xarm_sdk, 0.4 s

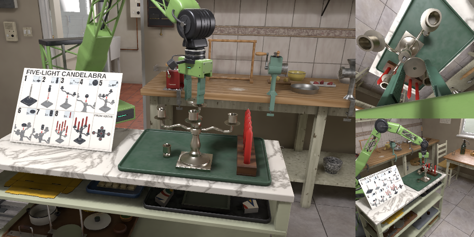R 875 9 217, 0 1 -100, -100 1 0, 48. Base. Camera 1585 -669 511, -71 61 -34, 65 76 1
arm.set_servo_cartesian([874.8, 9.3, 216.8, -179.9, 0.3, -90.4])
arm.set_gripper_position(389)
base.move(0.0, 0.0, 0.0)

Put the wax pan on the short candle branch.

arm.set_servo_cartesian([898.4, -3.6, 211.2, -179.9, -0.2, -90.4])
arm.set_gripper_position(342)
base.move(-0.1, 0.0, 0.0)
